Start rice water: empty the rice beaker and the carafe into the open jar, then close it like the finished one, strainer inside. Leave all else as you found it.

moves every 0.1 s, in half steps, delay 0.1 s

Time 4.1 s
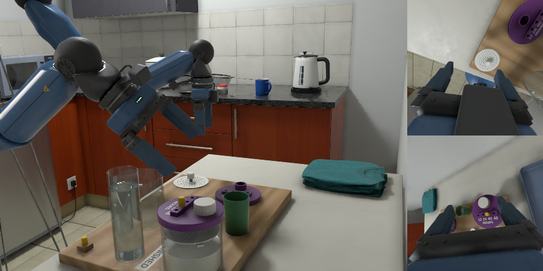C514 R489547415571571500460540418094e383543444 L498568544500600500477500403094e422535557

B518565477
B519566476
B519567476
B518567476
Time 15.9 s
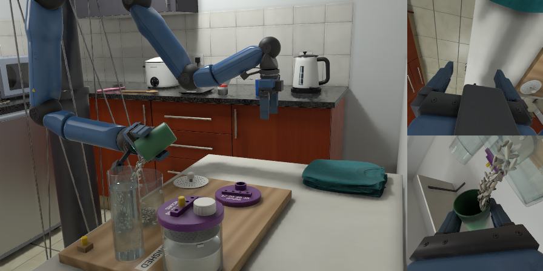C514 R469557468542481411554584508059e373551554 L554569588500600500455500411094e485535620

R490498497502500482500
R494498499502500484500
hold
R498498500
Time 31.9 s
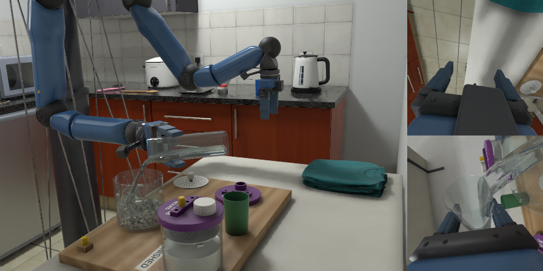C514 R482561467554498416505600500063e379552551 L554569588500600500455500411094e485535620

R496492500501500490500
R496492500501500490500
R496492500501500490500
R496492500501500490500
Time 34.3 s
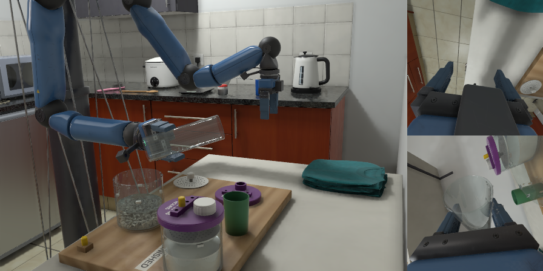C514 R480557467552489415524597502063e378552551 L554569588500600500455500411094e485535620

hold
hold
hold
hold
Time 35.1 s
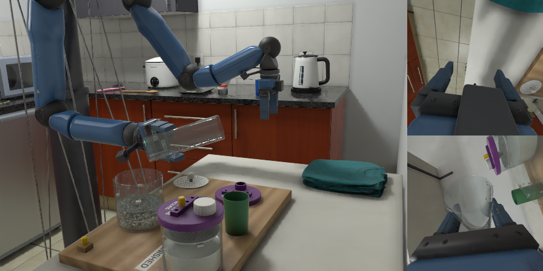C514 R480557467552489415524597502063e378552551 L554569588500600500455500411094e485535620

hold
hold
hold
hold
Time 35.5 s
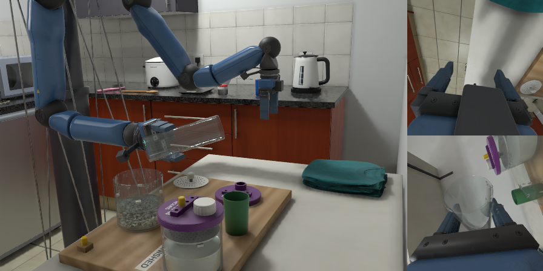C514 R480557467552489415524597502063e378552551 L554569588500600500455500411094e485535620

R502502502499500508500
R506508501498500520500
R510512501496500535500
R512514503496500547500
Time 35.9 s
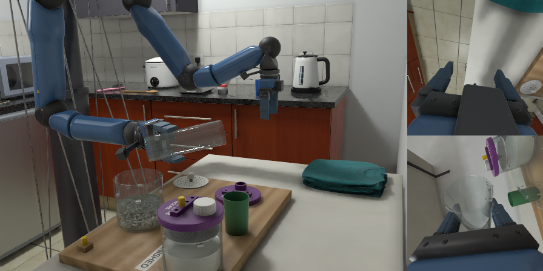C514 R481558467553492415517599501063e378552551 L554569588500600500455500411094e485535620

R510514503494500553500
R508514501495500557500
R506512501495500557500
R504514502495498557500
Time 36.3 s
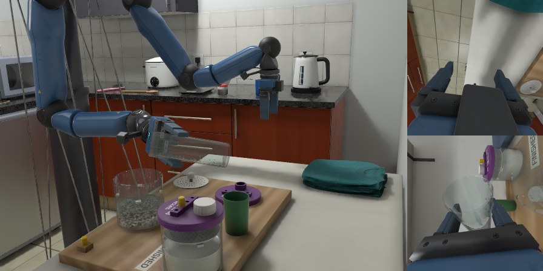C514 R483562467552513415472596498063e380552550 L554569588500600500455500411094e485535620

R506516501495498557500
R505516495492500553500
R490506469494500549500
R470494437494498547500
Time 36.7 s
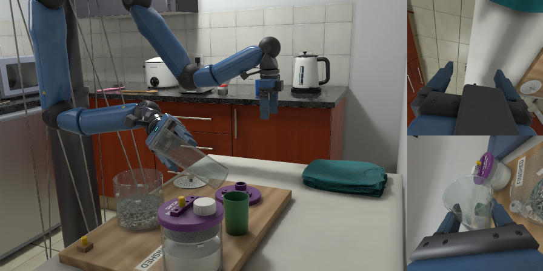C514 R484566466543529415436576493063e385553548 L554569588500600500455500411094e485535620

R452484417494496547500
R441484412494498549500
R439492411492498551500
R439502411492498551500
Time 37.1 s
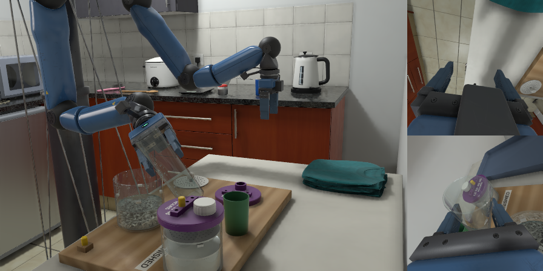C514 R474563448532540414413547489063e390553545 L554569588500600500455500411094e485535620

R439516413492498551500
R444526418494498549500
R454530435495498539500
R466530454495498529500
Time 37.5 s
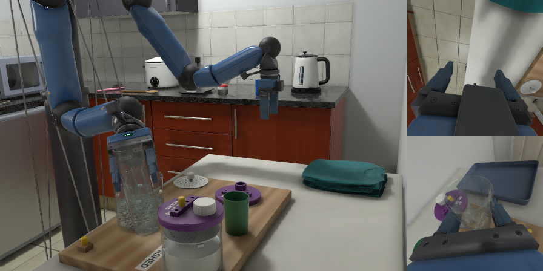C514 R461568429518545412402512486063e396552539 L554569588500600500455500411094e485535620

R479530474498498518500
R491530491499500508500
R498528498
R500524500500500502525
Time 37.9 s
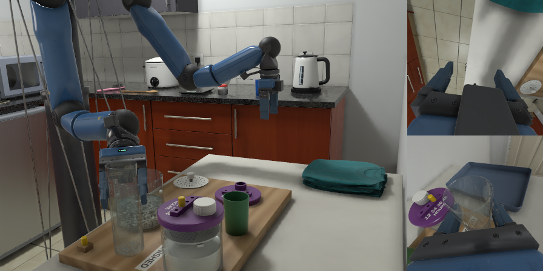C514 R457575424513545412401501485063e397552536 L554569588500600500455500411094e485535620

R500514500
hold
R498500502
hold
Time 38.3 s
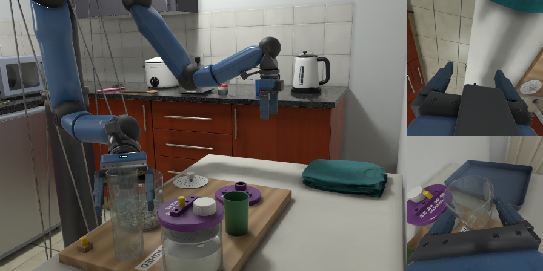C514 R457577424513545412401500485087e398552536 L554569588500600500455500411094e485535620

hold
hold
hold
R497494510
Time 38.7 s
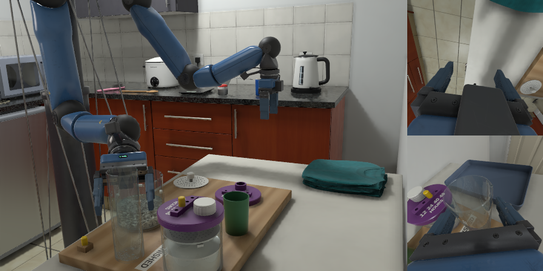C514 R457577424513546412401500485088e397552536 L554569588500600500455500411094e485535620

R497488525502498500460
R494478547506494501460
R488470568510492503460
R484470587513488505500
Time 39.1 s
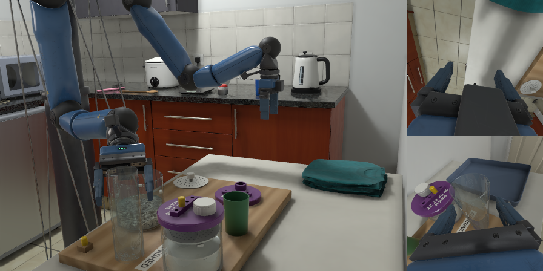C514 R456574431515549414402500482088e395552540 L554569588500600500455500411094e485535620

R479472595517486506460
R476478600517484508500
R474484600517482508500
R474486602519482508500
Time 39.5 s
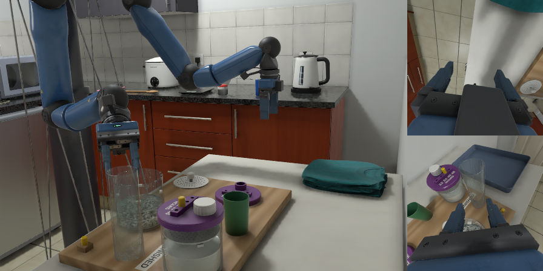C514 R452568452522559422404498472048e384552551 L554569588500600500455500411094e485535620

R474486602519482510500
R482490605517482510500
R495494605517482510500
R514506603519482510500
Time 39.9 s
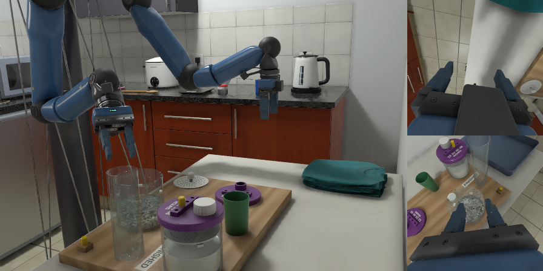C514 R447566475527570434409496458044e372550559 L554569588500600500455500411094e485535620

R530520601519484510500
R540528598519484510500
R546532595519480510500
R555536588517476510500
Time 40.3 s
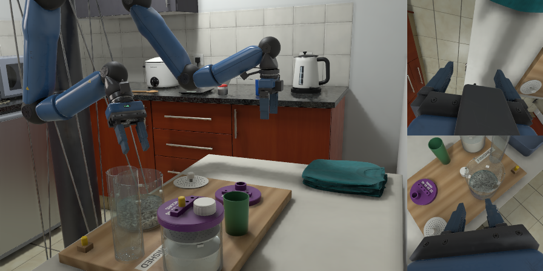C514 R454569497529580448416496447044e366549556 L554569588500600500455500411094e485535620

R564538581515472510500
R572540578513468508500
R575540573513466506500
R573540572513468508500
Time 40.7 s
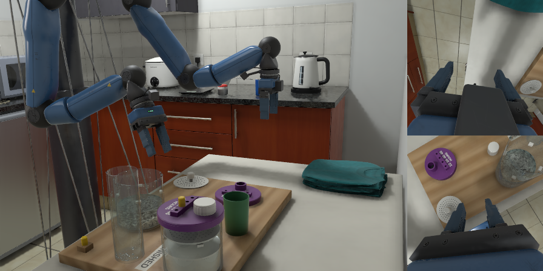C514 R468578514533587463429497429044e372551549 L554569588500600500455500411094e485535620

R571538568513468508500
R555534558513472510500
R536532544512476513500
R518528532512482515500
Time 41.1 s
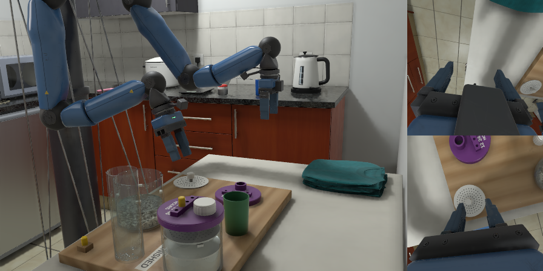C514 R481586528532592479447499415044e384552546 L554569588500600500455500411094e485535620

R506520519510488513500
R501510508505494507500
hold
hold
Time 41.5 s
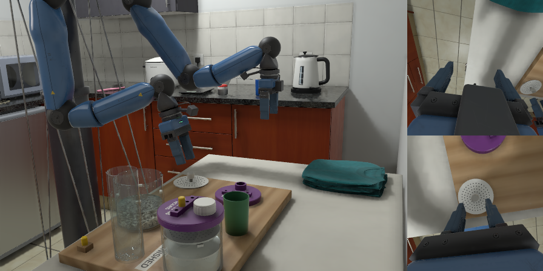C514 R482589531526595486454500411044e389553546 L554569588500600500455500411094e485535620

R502510500
R506520497
R509530495
R511538493
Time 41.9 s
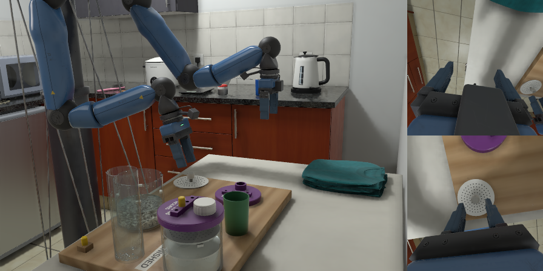C514 R483592531526595486454500411044e390553546 L554569588500600500455500411094e485535620

R511540495
R509536495500500500489
R507528495
R506520497
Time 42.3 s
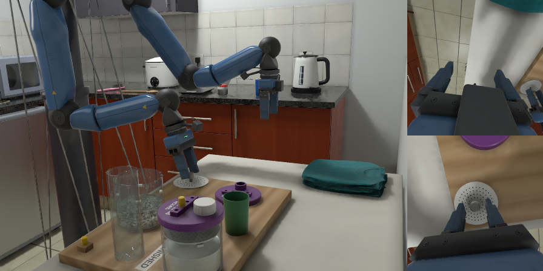C514 R485601530526596486454500411044e391553546 L554569588500600500455500411094e485535620

hold
R500502500
R500500500500500500467
hold
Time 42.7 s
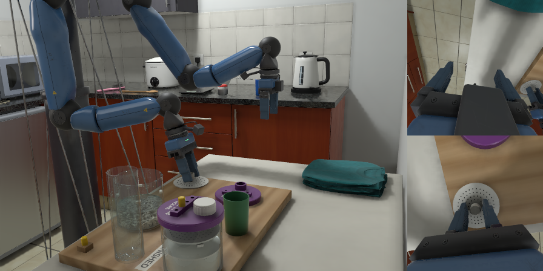C514 R486603529526596486454500411033e391553546 L554569588500600500455500411094e485535620

hold
hold
hold
hold
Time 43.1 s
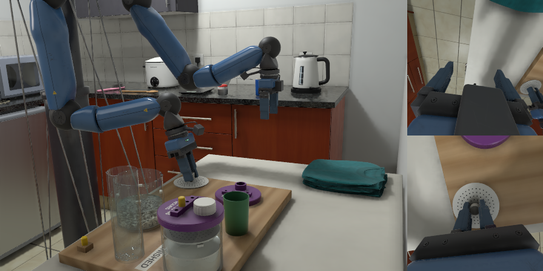C514 R486603529526596486454500411020e391553546 L554569588500600500455500411094e485535620

R500494500 L500496500
R500484500e500484500 L500484500e500484500
R500468500e500466500 L500468500e500466500
R498456500e500456500 L500454500e500456500
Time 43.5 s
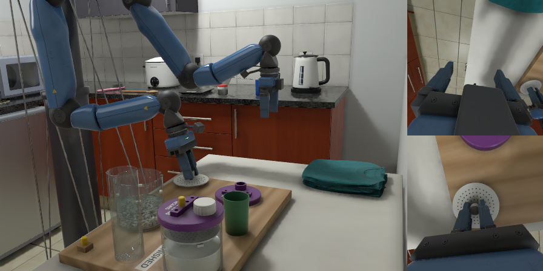C514 R486600529526596486454500411020e391551546 L554566588500600500455500411094e486534620

R498446500e500458500 L498446500e502456500
R498448500e500460500 L498448500e502458500
R500458500e500460500 L498458500e500460500
R500462500e500460500 L500462500e500460500
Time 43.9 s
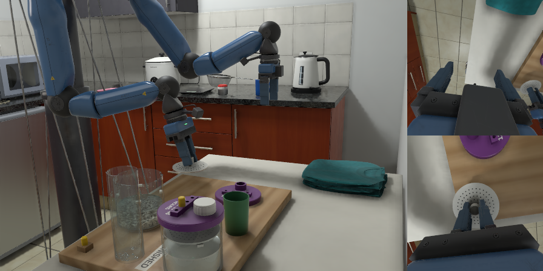C514 R486590529526596486454500411020e391542546 L554555588500600500455500411094e486525620

R500460500e500460500 L500462500e500460500
R500460500e500460500 L500460500e500460500
R500464500e500460500 L498466500e498462500
R500476500e500464500 L498478500e496468502
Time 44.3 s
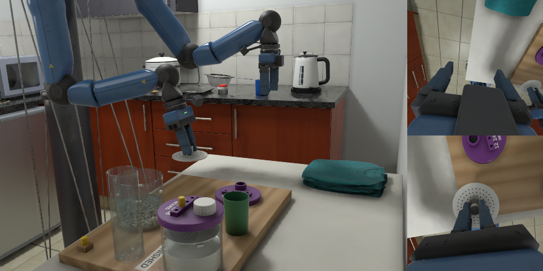C514 R486581529526596486454500411020e391533546 L554547588500600500455500411094e486516620

hold
hold
hold
L502496500
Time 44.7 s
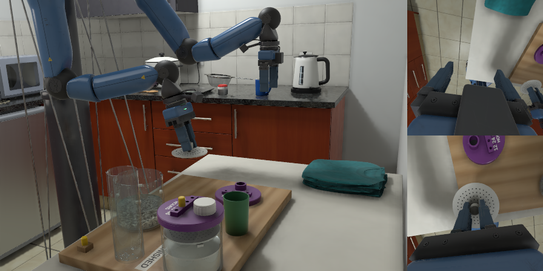C514 R486579529526596486453500411020e391529546 L554545588500600500455500411094e485512620

hold
R498496498
R493490491500504500500
R487482479500510500500
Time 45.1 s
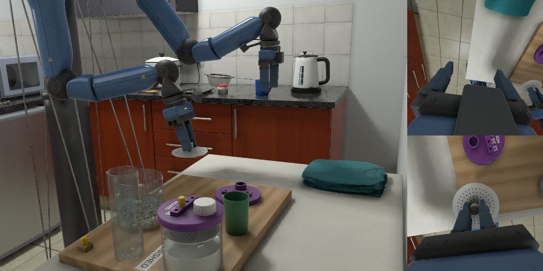C514 R486579529526596486453500412020e391529546 L554545588500600500455500411094e485512620

R479470462500516500500
R471460445500524500500
R464454432500530500500
R459458424498532500500
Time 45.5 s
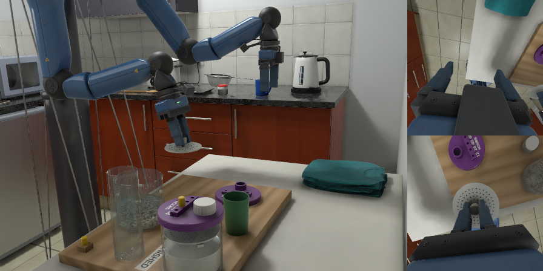C514 R481572519524596483441500419020e390529546 L554545588500600500455500411094e485512620

R456474419498532500500
R453488415498534500500
R453494413498534500500
R455498415498532500500
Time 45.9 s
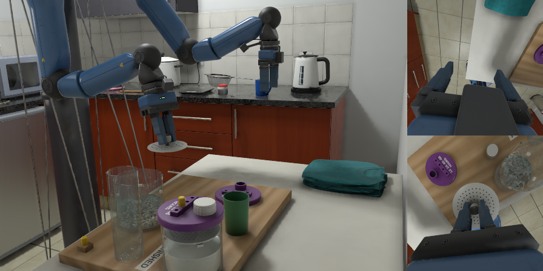C514 R471567501519595477423500437020e388529546 L554545588500600500455500411094e485512620

R458500422498528500500
R466500438498522500500
R479498458498514500500
R487498477498508500500
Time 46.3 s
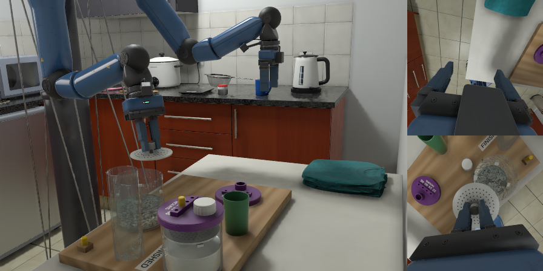C514 R463567486515595473412500453020e389529546 L554545588500600500455500411094e485512620

hold
R498500498500502500500
hold
hold
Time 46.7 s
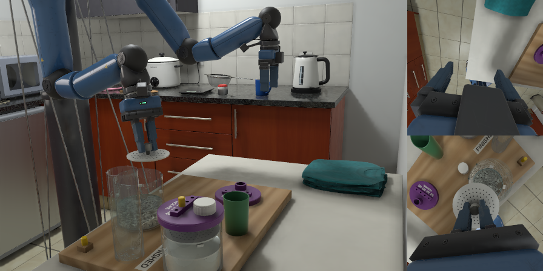C514 R462567484514595472411500455020e390529545 L554545588500600500455500411094e485512620

R499500492498500500500
R496500480496500498500
R490502465491500495500
R484504452485500494500
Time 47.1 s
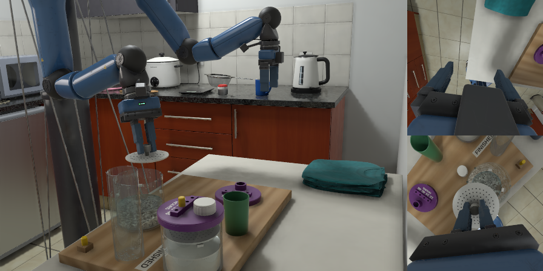C514 R461567481515594470411500455020e390529545 L554545588500600500455500411094e485512620

R481504446483500492500
R482506448485500492500
R487514463489500495500
R494522481
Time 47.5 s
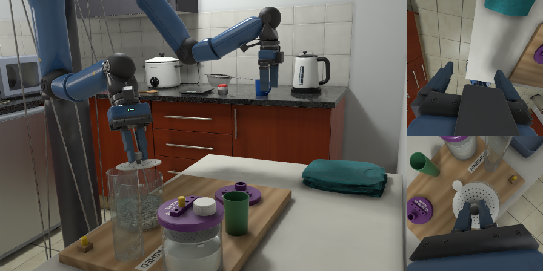C514 R457569470520590460411500455020e388529547 L554545588500600500455500411094e485512620

R497526494
R500526500
R500528500
R500530500504500502500
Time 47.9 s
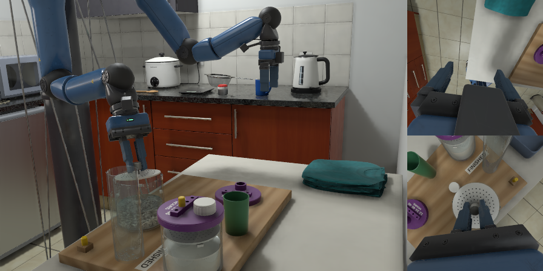C514 R457575468520589459411499455020e388529547 L554545588500600500455500411094e485512620

R500530500513500506500
R500530498519500510500
R502526498517500508500
R502520500513500505500
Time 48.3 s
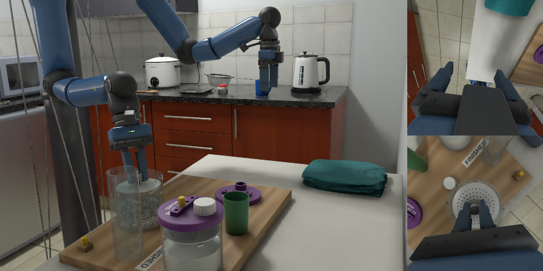C514 R457581468515594468411499455020e391529544 L554545588500600500455500411094e485512620

R500514500
R498510500
R498506502
hold
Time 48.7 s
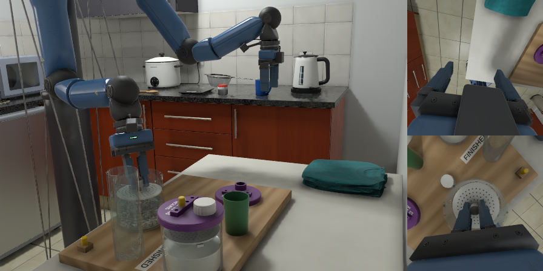C514 R457584468514595472411500455020e393529542 L554545588500600500455500411094e485512620

hold
hold
R500500500
L500500500
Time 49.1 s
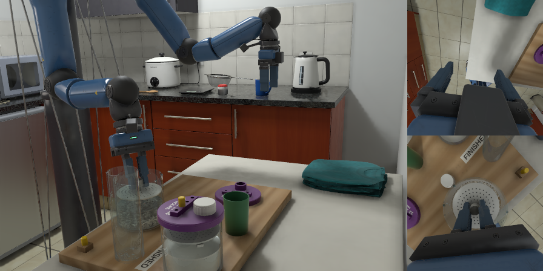C514 R457584468514595472411500455020e393529542 L554545588500600500455500411094e485512620

hold
R500500500
R500500500500500500513
hold
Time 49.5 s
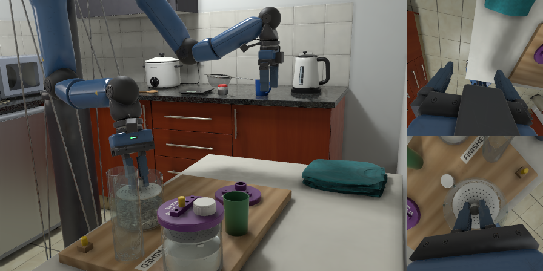C514 R457584468514595472411500455020e393529542 L554545588500600500455500411094e485512620

hold
hold
hold
hold
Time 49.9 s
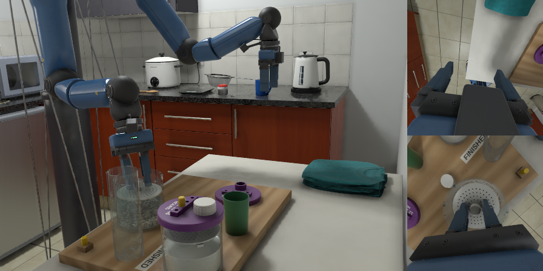C514 R457584468514595472411500455033e393529542 L554545588500600500455500411094e485512620

R500496500
R498486500
R498468500500500500510
R498442500
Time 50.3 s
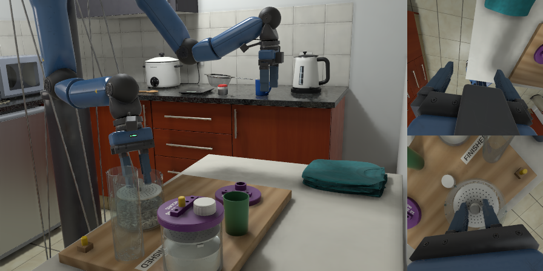C514 R457582468514595472411500455040e393529542 L554545588500600500455500411094e485512620

R511434509498498500500
R542458529498496498500
R568488548498496498500
R581506557498496498500
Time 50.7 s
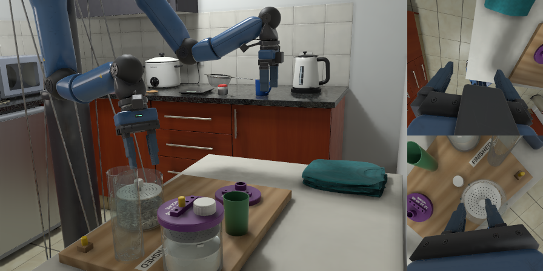C514 R463572472515595471411500454043e394529541 L554545588500600500455500411094e485512620

R586514560498496498500
R584518560498496498500
R584516560498496498500
R584516560498496498500
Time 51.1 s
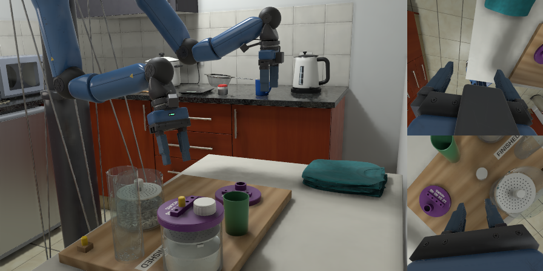C514 R481575485517594469413500451043e400528540 L554545588500600500455500411094e485512620

R584516558498496496500
R584516560498496496500
R584516560498496498500
R584516560500496498500
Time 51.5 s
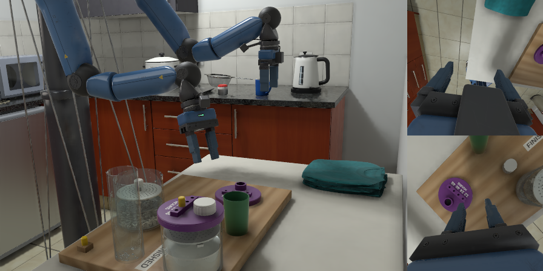C514 R500579498519593468414500449043e410526539 L554545588500600500455500411094e485512620

R579520553500496498500
R565526540498496498500
R547530524
R525528505
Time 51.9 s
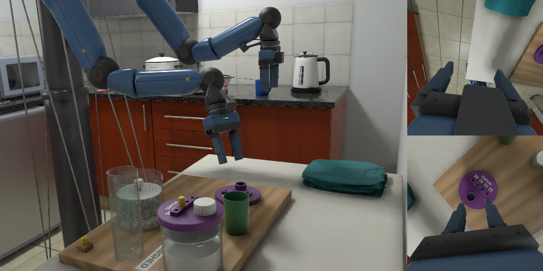C514 R516584509520592467416499447043e424522540 L554545588500600500455500411094e485512620

R509522495
hold
hold
R498500500
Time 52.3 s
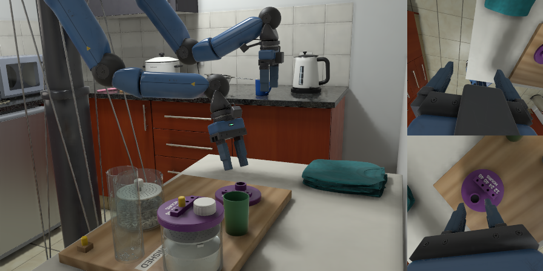C514 R518588508521592467416500446043e429520540 L554545588500600500455500411094e485512620

hold
R500502500
R502510498
R505520493
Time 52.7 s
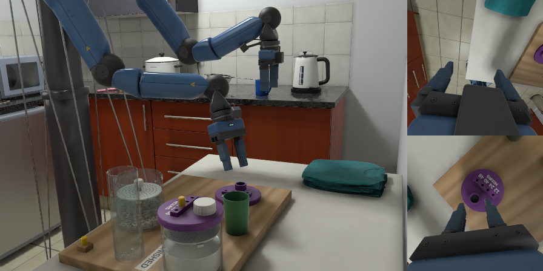C514 R518588508521592467416500446043e428520540 L554545588500600500455500411094e485512620

R507532489
R508538487
R508538487
R509530489500500498500
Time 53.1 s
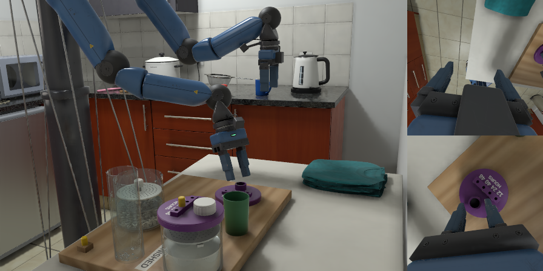C514 R520596506520592467416500446043e432518539 L554545588500600500455500411094e485512620

R505524491
R503516496
R500508498
hold
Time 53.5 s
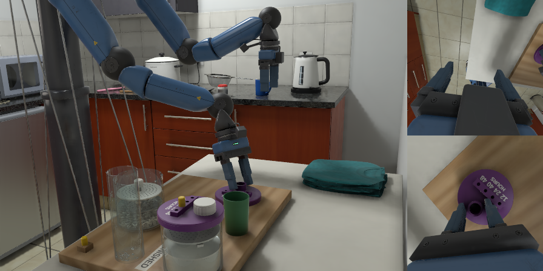C514 R521601504521592467416500446043e436515537 L554545588500600500455500411094e485512620

hold
R500498500500500500460
R500498500500500500460
R500498500500500500460
